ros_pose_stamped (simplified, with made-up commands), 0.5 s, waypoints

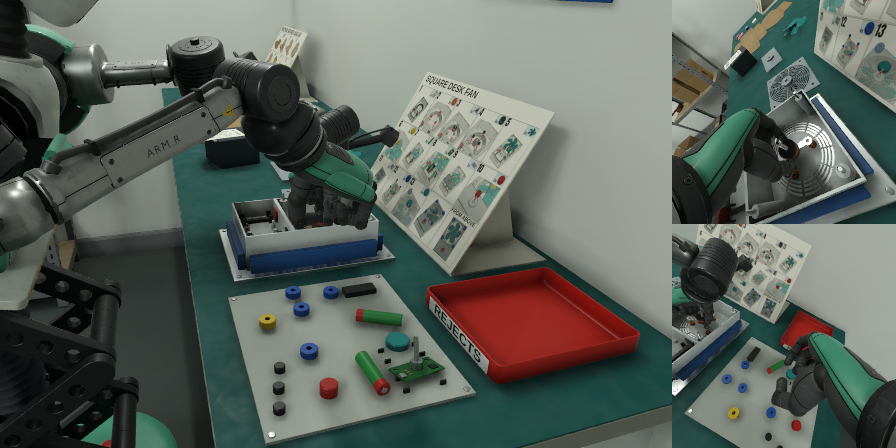R 462 -301 165, -4 30 -95, 99 11 -1, 11, tips 17 29 106, 18 65 107, 7 43 74, -10 40 66, -22 39 60. L 540 -26 46, 3 1 -100, 2 -100 -1, 15, tips 15 -26 124, 15 -67 125, 7 -45 63, -10 -43 56, -22 -42 51. Base. Camera 288 -856 433, 29 86 -42, 95 -31 2
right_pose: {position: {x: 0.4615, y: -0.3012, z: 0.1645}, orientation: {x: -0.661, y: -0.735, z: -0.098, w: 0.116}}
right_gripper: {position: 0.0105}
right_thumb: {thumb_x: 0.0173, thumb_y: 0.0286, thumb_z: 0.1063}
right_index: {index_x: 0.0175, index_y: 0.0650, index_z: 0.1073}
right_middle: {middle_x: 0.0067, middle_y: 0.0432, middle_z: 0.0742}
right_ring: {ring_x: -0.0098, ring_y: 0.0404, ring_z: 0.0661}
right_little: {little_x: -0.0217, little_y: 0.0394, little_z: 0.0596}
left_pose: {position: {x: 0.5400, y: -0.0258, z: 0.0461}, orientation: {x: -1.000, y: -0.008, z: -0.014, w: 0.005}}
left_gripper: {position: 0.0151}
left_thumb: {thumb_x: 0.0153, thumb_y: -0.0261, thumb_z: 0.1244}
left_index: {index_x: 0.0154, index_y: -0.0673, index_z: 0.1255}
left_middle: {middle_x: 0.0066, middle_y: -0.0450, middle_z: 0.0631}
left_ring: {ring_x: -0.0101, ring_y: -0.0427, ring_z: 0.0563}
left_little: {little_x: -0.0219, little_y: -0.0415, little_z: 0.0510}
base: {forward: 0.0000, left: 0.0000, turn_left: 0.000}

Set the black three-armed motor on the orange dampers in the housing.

right_pose: {position: {x: 0.4616, y: -0.3013, z: 0.1655}, orientation: {x: -0.661, y: -0.735, z: -0.098, w: 0.116}}
right_gripper: {position: 0.0103}
right_thumb: {thumb_x: 0.0172, thumb_y: 0.0284, thumb_z: 0.1063}
right_index: {index_x: 0.0177, index_y: 0.0644, index_z: 0.1072}
right_middle: {middle_x: 0.0066, middle_y: 0.0433, middle_z: 0.0741}
right_ring: {ring_x: -0.0098, ring_y: 0.0404, ring_z: 0.0663}
right_little: {little_x: -0.0215, little_y: 0.0395, little_z: 0.0591}
left_pose: {position: {x: 0.5401, y: -0.0259, z: 0.0306}, orientation: {x: -1.000, y: -0.007, z: -0.015, w: 0.007}}
left_gripper: {position: 0.0010}
left_thumb: {thumb_x: 0.0163, thumb_y: -0.0387, thumb_z: 0.1212}
left_index: {index_x: 0.0173, index_y: -0.0545, index_z: 0.1214}
left_middle: {middle_x: 0.0066, middle_y: -0.0450, middle_z: 0.0630}
left_ring: {ring_x: -0.0106, ring_y: -0.0422, ring_z: 0.0567}
left_little: {little_x: -0.0213, little_y: -0.0416, little_z: 0.0516}
base: {forward: 0.0002, left: 0.0007, turn_left: 0.000}
